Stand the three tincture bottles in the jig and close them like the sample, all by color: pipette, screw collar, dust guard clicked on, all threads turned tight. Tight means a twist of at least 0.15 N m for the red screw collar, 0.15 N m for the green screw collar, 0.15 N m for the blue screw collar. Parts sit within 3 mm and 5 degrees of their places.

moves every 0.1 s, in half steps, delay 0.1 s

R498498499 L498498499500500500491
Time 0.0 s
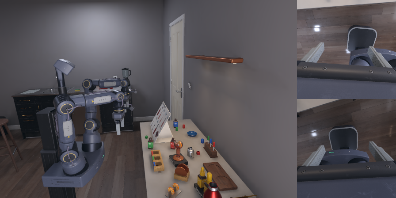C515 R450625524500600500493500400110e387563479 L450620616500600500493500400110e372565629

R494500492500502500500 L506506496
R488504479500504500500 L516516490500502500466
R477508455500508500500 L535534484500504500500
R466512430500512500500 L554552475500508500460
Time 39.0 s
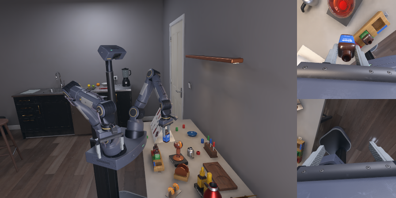C515 R449622451500600500419500442110e391551502 L526653556500600501424501435040e510550618

L448508407500542500500
L449518414500544500500
L459544429498542501500
L466568443498542501500e540544418
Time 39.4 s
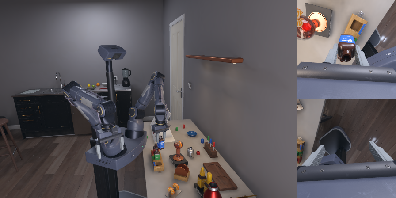C515 R449622451500600500419500442110e391551502 L515656536500600501407501462040e517554601

L481574470497536499500e536542437
L491568489497528499500
L498548501500518500500
L499528503500510500500
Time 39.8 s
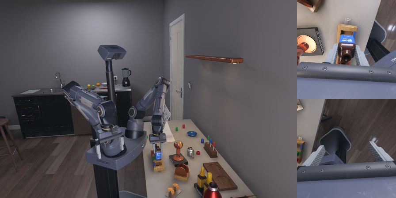C515 R449622451500600500419500442110e391550502 L510673527500600500400500491040e525564584

L499510503
hold
hold
hold
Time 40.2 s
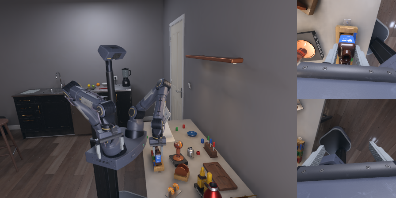C515 R449622451500600500419500442110e391550502 L510675527500600500400500493040e526564584

hold
hold
L499498503
L500498504
hold
L499498503
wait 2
L499510503
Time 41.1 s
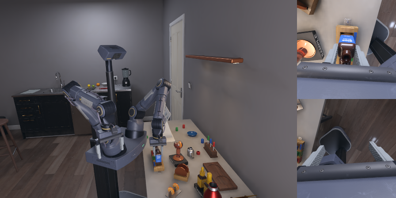C515 R449622451500600500419500442110e391550502 L511675528500600500400500493040e526564584

L499524503
L497532502
L498536504
L499530503
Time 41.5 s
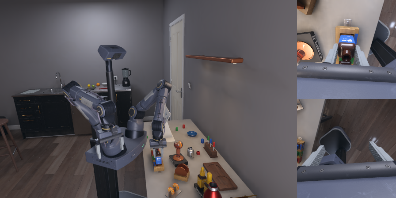C515 R449622451500600500419500442110e391550502 L510680528500600500400500493040e527567581

L499522503
hold
hold
L498500501
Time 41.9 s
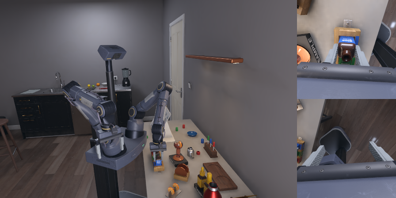C515 R449622451500600500419500442110e391550502 L511685528500600500400500493040e528569578

hold
L498500501500500500511
hold
hold
L499500503
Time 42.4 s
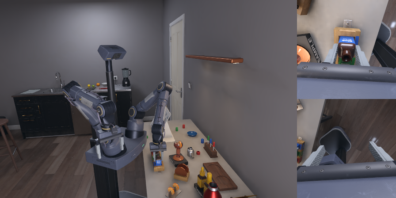C515 R449622451500600500419500442110e391550502 L510686528500600500400500493048e528569577

L499496503
L499484503
L499466503
L499446503
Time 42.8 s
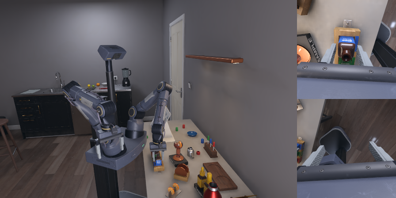C515 R449622451500600500419500442110e391550502 L511684527500600500400500493051e527568578

L499426503500498500494
L509414506500488500500
L519412511500478500489
L536420520500474500500e485474562
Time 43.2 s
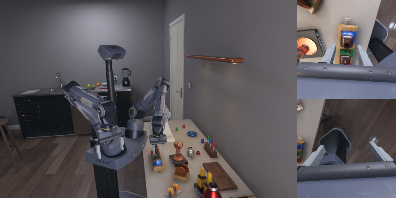C515 R449622451500600500419500442110e391550502 L511669528500600500401500489047e524561587

L554432525500474500495
L573446532500472500500
L583458537500470500495
L588470541500470500500
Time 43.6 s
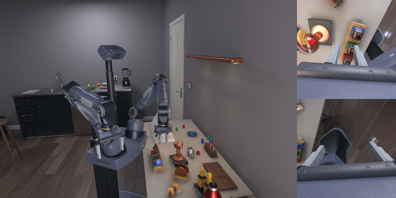C515 R449622451500600500419500442110e391551502 L523654533500600500405500469035e521556601

L591480542500472500500
L595486541500472500500
L595492541502470499500
L592496541502470499500
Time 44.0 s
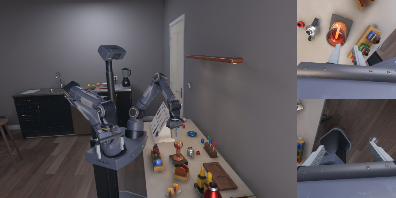C515 R449622451500600500419500442110e391551502 L544649541500600500414499449030e522556609

L591500542500472500500
L592504541499472498500
L594504542501470497500
L592506541502470499500
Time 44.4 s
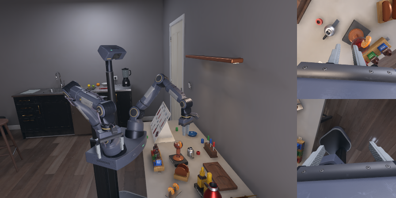C515 R449622451500600500419500442110e391551502 L567649551500600500430500429030e527561611

L594508542500470500500
L595510541499472498500e537538502
L592512541499472498500
L592516541499470498500
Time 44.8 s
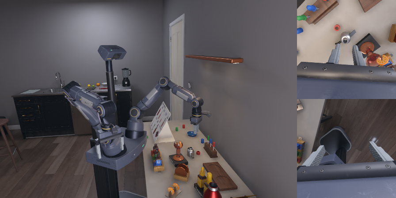C515 R449622451500600500419500442110e391551502 L588651560500600500448500415030e535569611

L590518540502472499500
L589526538502472499500
L582532535499472498500
L564540530499476498500
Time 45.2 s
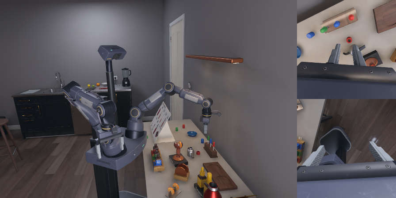C515 R449622451500600500419500442110e391551502 L608657568499600500467500405030e544581607

L545542521501480497500
L521534510501488497500
L504522502500494500500
L498510501500498500500
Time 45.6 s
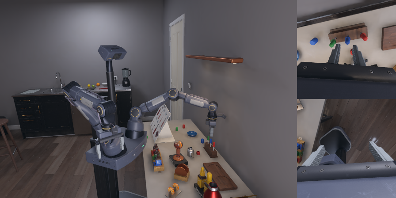C515 R449622451500600500419500442110e391551502 L617665572500600500480500402030e548589605

hold
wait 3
L497498499
hold
hold
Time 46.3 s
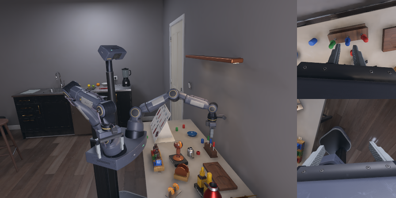C515 R449622451500600500419500442110e391551502 L617666572500600500480500402030e548589605

hold
L499514498
L498530497
L496542498
L497546499
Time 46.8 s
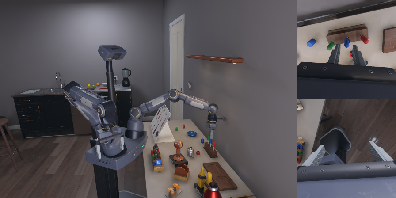C515 R449622451500600500419500442110e391551502 L617670571500600500480500402030e549591605

L498538501
L498524501
L497510502
L498502501
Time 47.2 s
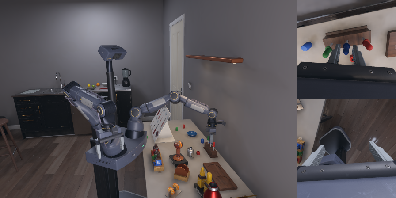C515 R449622451500600500419500442110e391551502 L617677571500600500480500402030e550593604

hold
L498498501500500500497
hold
hold
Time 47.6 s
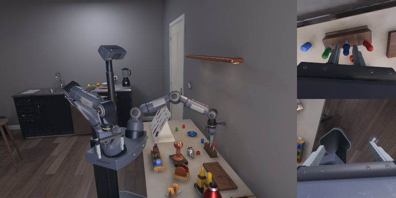C515 R449622451500600500419500442110e391551502 L616678571500600500480500402030e550594604

L498498501499500498497
hold
L498498501500500500497
hold
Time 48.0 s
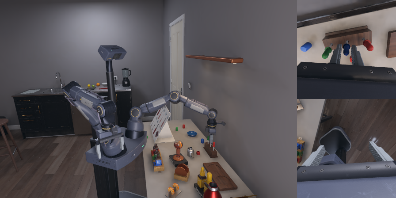C515 R449622451500600500419500442110e391551502 L616678571501600500480500402024e550593605

L497500499500500500497
hold
L498498501500500500497
hold
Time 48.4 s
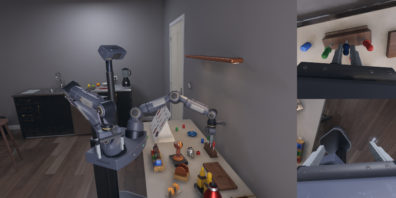C515 R449622451500600500419500442110e391551502 L616678571500600500480500402015e550593604

L498498501500500500497
hold
L498498501500500500497
hold
L498498501500500500497
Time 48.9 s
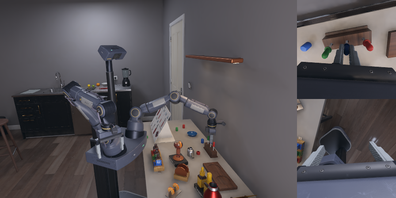C515 R449622451500600500419500442110e391551502 L616678571500600500480500402012e550593604

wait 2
L498500501499500498497
hold
L499498503500500500500
hold
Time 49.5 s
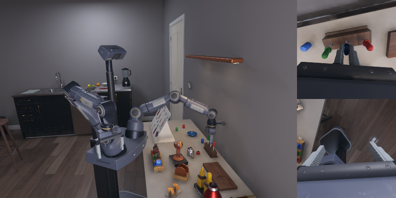C515 R449622451500600500419500442110e391551502 L616678571500600500480500402011e550593604

L498498501
L498496501
L498482501
L498462501
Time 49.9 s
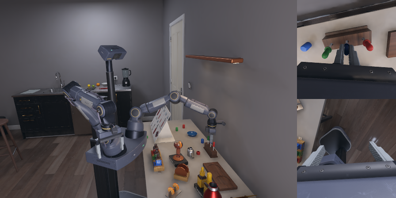C515 R449622451500600500419500442110e391551502 L616676571500600500480500402011e550593604

L498438501500502500500
L496420500500504500500
L482406495500510500500
L469402489500516500500
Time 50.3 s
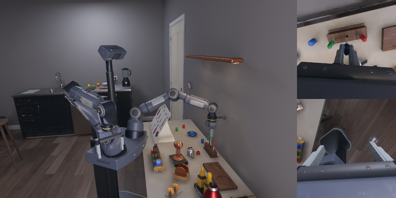C515 R449622451500600500419500442110e391551502 L616663571500600500478500403011e548588605

L450412482500520500500e469444515
L433422474500520500500
L421434470500520500500
L412444466501520502500
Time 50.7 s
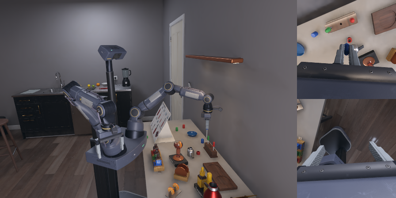C515 R449622451500600500419500442110e391551502 L602643565501600500462500408011e537571609

L407454462499520503500
L404460462498520501500
L402468463500520500500
L401472461501520502500
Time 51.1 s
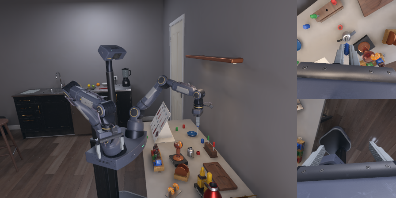C515 R449622451500600500419500442110e391551502 L581634557501600500448500415011e526560611

L402476463501520502500
L401480461498520501500
L400484459498520501500
L401486461500518500500
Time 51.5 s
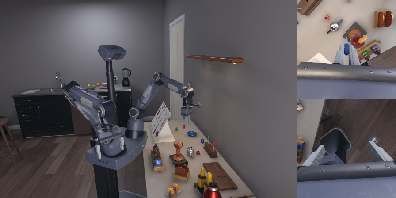C515 R449622451500600500419500442110e391551502 L559630548500600500435500424011e518554612

L399490460500520500500
L400494462501520502500e483490496
L400500462501520502500
L400508462498520501500
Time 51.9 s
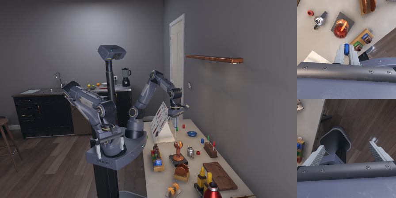C515 R449622451500600500419500442110e391551502 L540629540500600501426501433011e514551611

L401518461498520501500
L402528463500520500500
L418546469500520500500
L433560474498518501500
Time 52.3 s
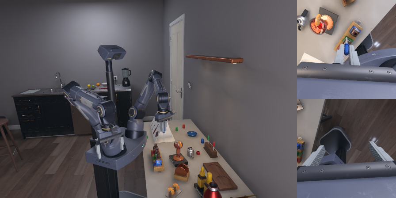C515 R449622451500600500419500442110e391551502 L519634531501600500416501445011e512550606

L454568484498516501500
L477564493500514500500
L489548498
L496530500498504501500
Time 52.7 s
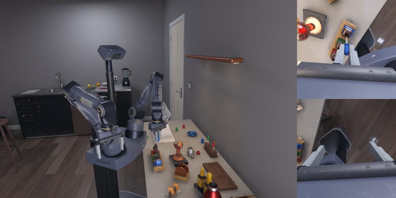C515 R449622451500600500419500442110e391551502 L510648527501600500411501455011e515553597

L499512503
hold
L499498503500500500500
hold
L499500503
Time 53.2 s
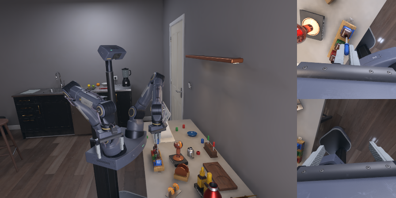C515 R449622451500600500419500442110e391551502 L510651527500600500410500456011e516554596

L500510504
L500522504499500498500
L500530504
L499534503
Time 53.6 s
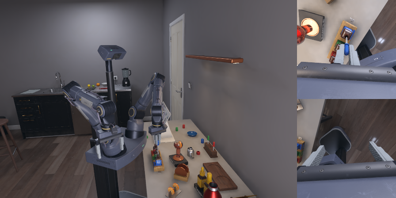C515 R449622451500600500419500442110e391551502 L510654528501600500410501456011e516554595

L499548503
L499560503e521522470
L499562503e523524469
L499552503
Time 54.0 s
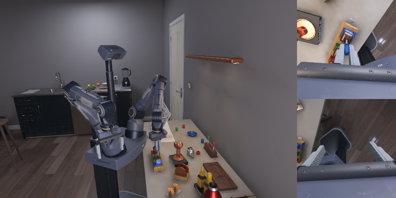C515 R449622451500600500419500442110e391551502 L511667528501600500410500456011e521559588

L498536501
L498522501
hold
L499500503
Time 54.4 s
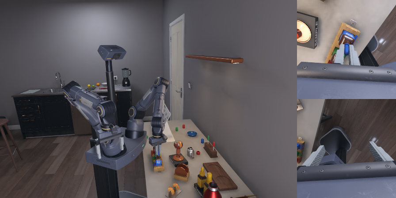C515 R449622451500600500419500442110e391551502 L510673528501600500410500456011e522561584

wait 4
L500500504
hold
hold
hold
